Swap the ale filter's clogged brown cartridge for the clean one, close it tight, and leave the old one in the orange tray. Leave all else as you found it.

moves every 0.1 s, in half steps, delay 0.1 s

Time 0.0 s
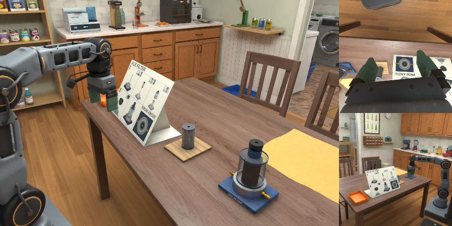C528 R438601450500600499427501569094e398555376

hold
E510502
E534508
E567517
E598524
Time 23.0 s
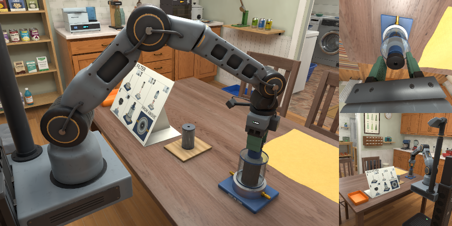C528 R561613404500600500566500575049e484527398

R500500500502616501500
R500500500500614500500
R500502500500616500500
R500500500500612500500
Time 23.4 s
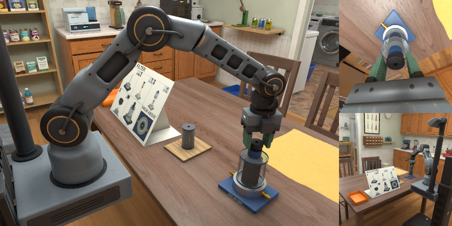C528 R561613404500600500600500496049e484527398

R500500500500598500500
R500500500500574500500
R500500500500542500500
R500500500500514500500
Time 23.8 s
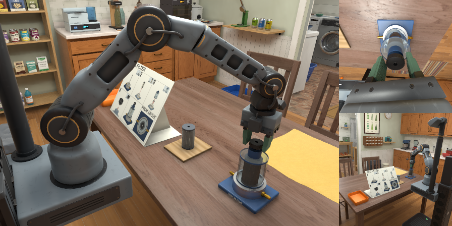C528 R561613404500600500572500430049e484527398

hold
hold
R500500500500500500460
R500500500500500500460
R500500500500500500460
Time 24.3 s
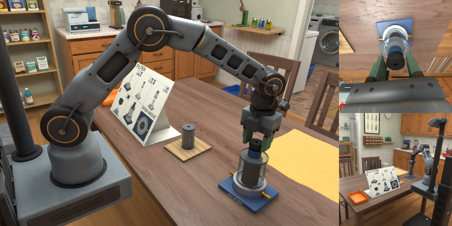C528 R561613404500600500567500426049e484527398

R500500500500500500460
R500500500500500500490
R500500500500500500490
R500500500500494500490
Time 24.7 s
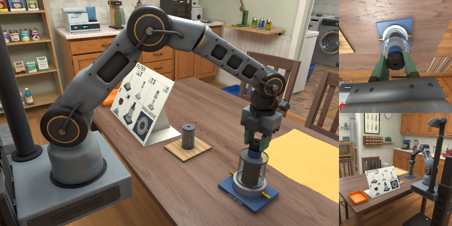C528 R561613404500600500567500426039e484527398

R500500500500468500500
R500500500500438500500
R500500500500414500500
R500498500500394500500
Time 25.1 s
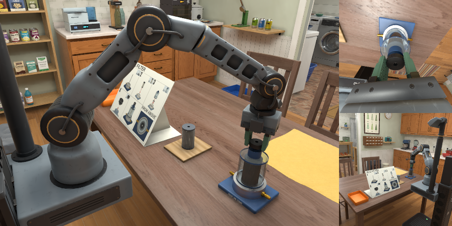C528 R561613404500600500587500451039e484527398

R500498500500384500500
R500498500498384499500
R500498500498384499500
R500498500500384500500
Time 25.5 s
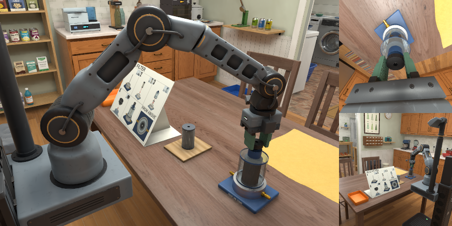C528 R561613404500600500594500535039e484527398

R500498500500382500500
R500496500499384497500
R500496500499384497500
R500496500498384499500
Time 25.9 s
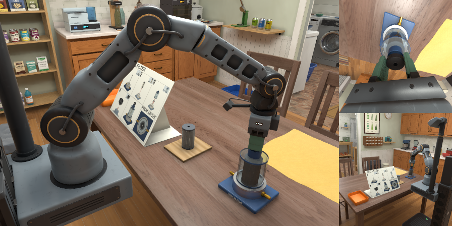C528 R561613404500600500532500595039e484527398

R502496501500384500500
R502496501500384500500
R500496500499384497500
R500496500499384497500
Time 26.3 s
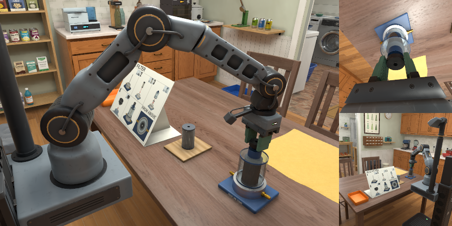C528 R561613404499600500446500584039e484527398

R500494500498384499500
R500494500498384499500
R500494500498382499500
R500494500499384497500
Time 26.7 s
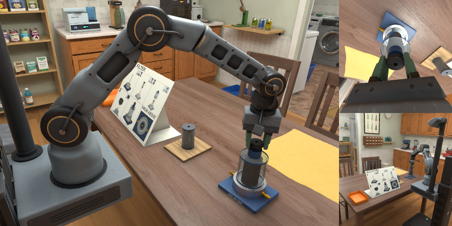C528 R561613404499600500401499511039e484527398

R500494500499384497500
R500494500499388497500
R500494500499402497500
R500494500499426497500
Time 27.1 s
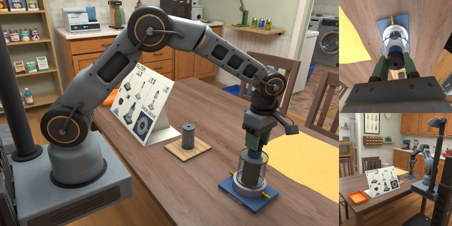C528 R561613404499600500427499432039e484527398

R500494500499458497500
R500494500501486498500
hold
hold
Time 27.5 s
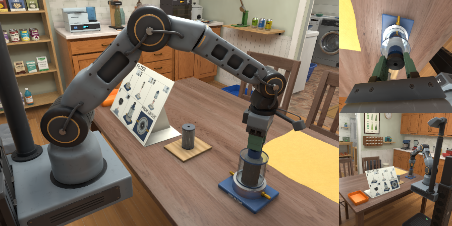C528 R561613404499600500447499415039e484527398

R500494500501500498510
hold
hold
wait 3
R500502500500506500500
